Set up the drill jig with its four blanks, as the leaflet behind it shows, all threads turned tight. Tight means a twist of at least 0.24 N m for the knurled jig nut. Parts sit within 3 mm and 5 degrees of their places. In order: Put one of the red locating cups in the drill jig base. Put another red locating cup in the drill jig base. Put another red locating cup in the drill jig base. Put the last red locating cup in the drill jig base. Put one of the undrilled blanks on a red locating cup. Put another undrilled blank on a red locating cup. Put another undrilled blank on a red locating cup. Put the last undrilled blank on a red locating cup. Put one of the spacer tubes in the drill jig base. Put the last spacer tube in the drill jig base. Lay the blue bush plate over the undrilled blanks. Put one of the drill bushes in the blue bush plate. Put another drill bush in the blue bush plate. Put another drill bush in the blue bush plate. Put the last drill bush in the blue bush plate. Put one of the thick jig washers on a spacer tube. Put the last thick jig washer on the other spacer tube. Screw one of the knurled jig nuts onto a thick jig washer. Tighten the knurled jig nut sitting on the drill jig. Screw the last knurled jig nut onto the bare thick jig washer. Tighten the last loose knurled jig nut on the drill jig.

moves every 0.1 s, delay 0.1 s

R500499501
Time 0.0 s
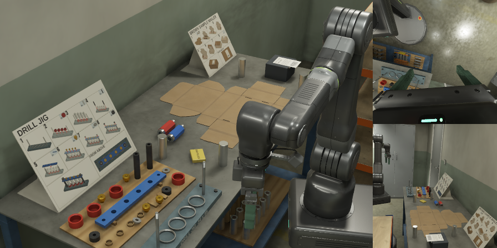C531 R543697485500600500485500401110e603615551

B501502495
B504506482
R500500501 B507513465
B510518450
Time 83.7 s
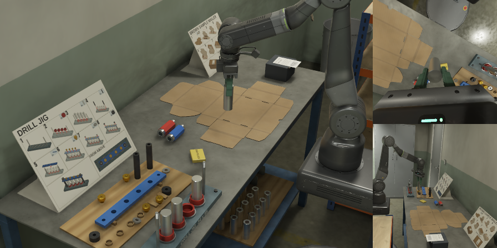C531 R541721665500600500503500400034e613615631

B499572500
B499572500
B499571500
B500570500
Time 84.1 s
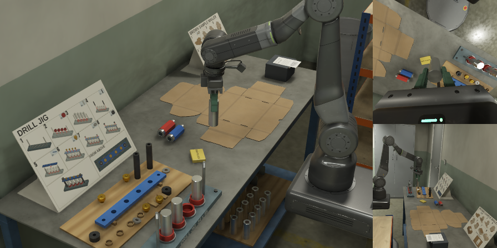C531 R527721638500600500503500400034e599615604

B500568500
B499564500
B499560500
B499554501
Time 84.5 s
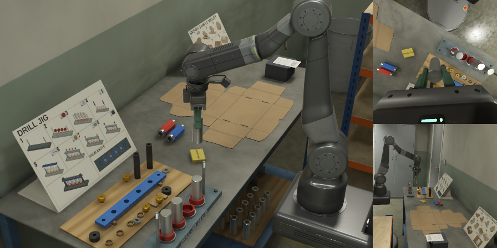C531 R513721612500600500503500400034e586615579

B499548501
B500542500
B500535500
B500527500
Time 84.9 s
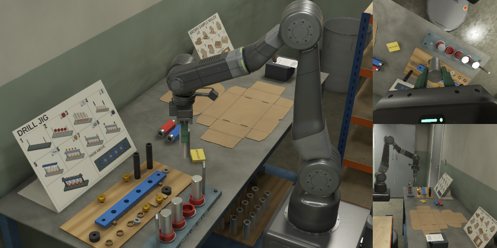C531 R503720593500600500504500400034e576615560

B500518500
B500509500
hold
hold
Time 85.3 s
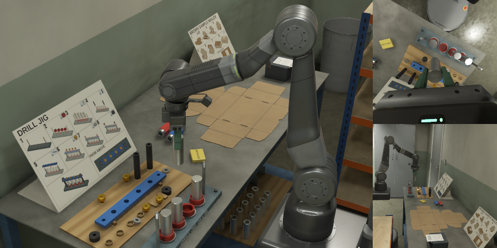C531 R499721585500600500504500400034e572615552

hold
hold
R503506496500499500500
R505516492500498500500
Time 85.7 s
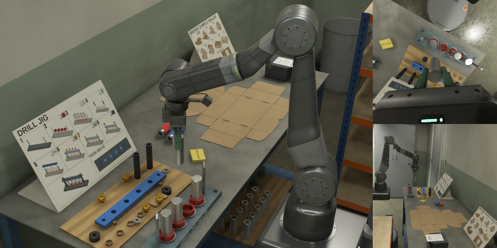C531 R500721586500600500504500400034e572615552

R508528487500495500500
R510537483500493500500
R512544480500491500500
R512545480500491500500
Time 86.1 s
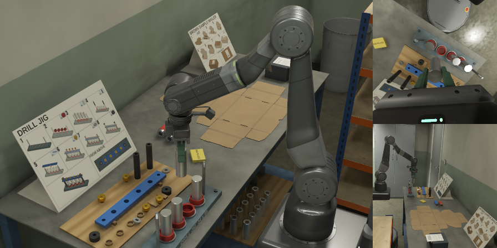C531 R502732581500600500510500401034e569616552

R510539484500493500500
R508532488499496500500
R505522494499498500500
R502514498
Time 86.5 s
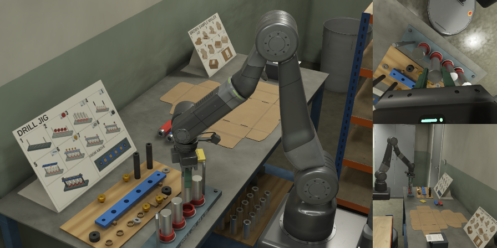C531 R506749574500600500520500402034e560619551

R501506499
hold
R501499500
hold
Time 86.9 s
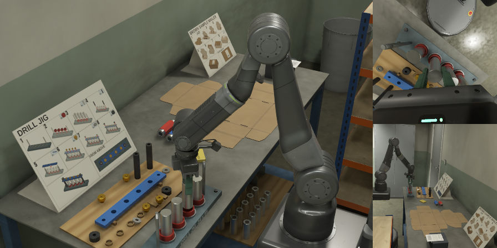C531 R507754573500600500521500402034e556620551

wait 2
R500503500
R500508500501500501500
R500511500
R501511500
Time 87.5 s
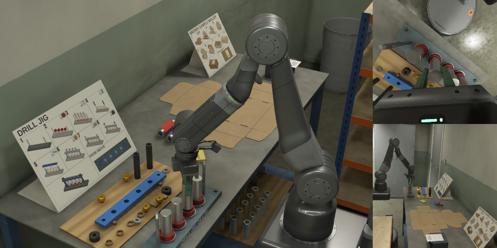C531 R506756573500600500521500402034e554621551

R501511500
R501509500
R501505500
hold
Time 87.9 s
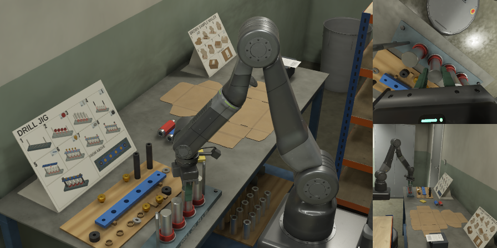C531 R506761573499600501521501402034e550623552

hold
R501500500500500500510
R501500500500500500509
hold
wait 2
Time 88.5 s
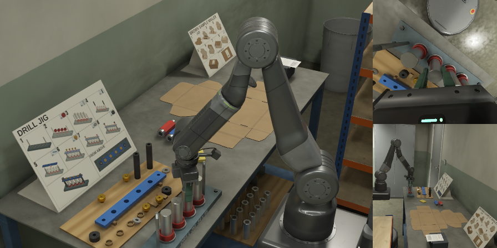C531 R506761573500600500521500402039e549623552

hold
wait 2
R501491500
R500481500
R500476501
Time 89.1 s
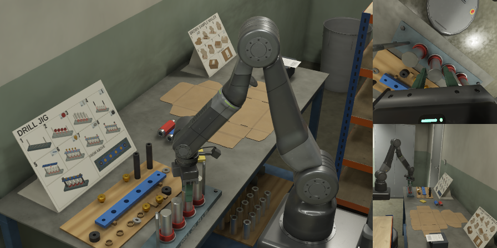C531 R506759573500600500521500402043e551622552

R498477504
R490481514
R480485525500500500494
R469490536
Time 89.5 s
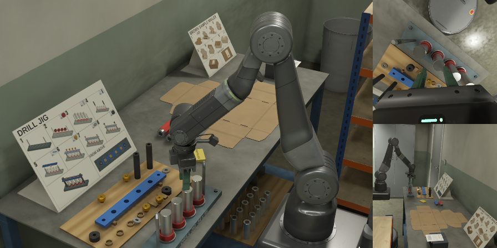C531 R503750577499600500521500402043e557619552

R463493543
R460495547
R460497547
R460498547
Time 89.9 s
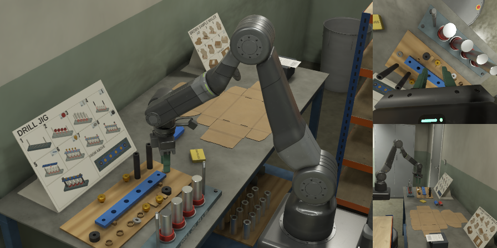C531 R487747595500600500521500402037e548624560

R461499547
R464500544
R467501539
R473502531
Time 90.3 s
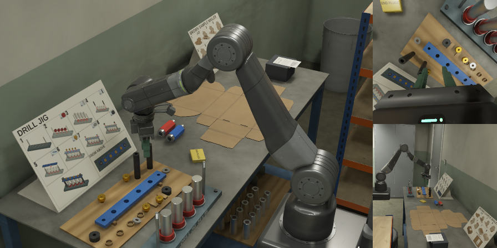C531 R470747614500600500521500402037e535634571

R480504524
R489506514
R495507506
R499505501
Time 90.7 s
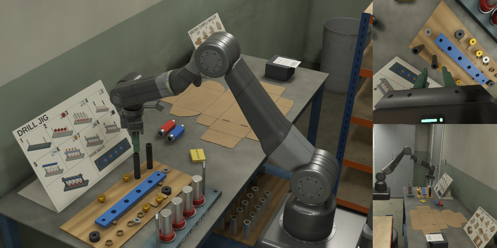C531 R463749623500600500521500402037e528642577

R501501500500500500500
hold
hold
R501507499
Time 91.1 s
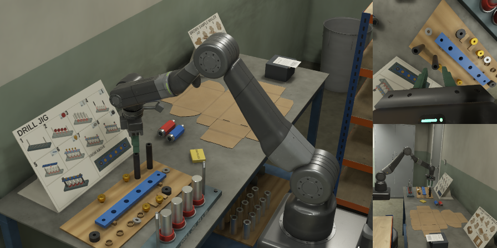C531 R462750624500600500521500402037e527643577

R501515499
R501523499
R501525500
R501520500
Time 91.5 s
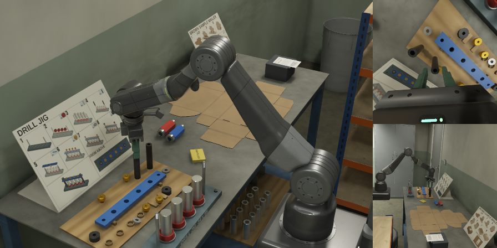C531 R462757623500600500521500402037e525645578

R501513500
R501506499
hold
hold
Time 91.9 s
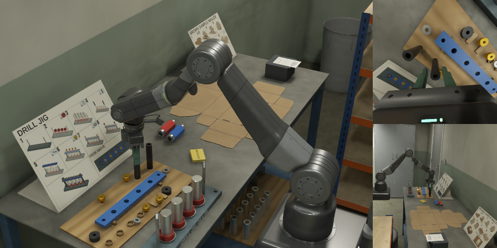C531 R462763623500600500521500402037e522648579

R501499500500500500473
hold
hold
hold
hold
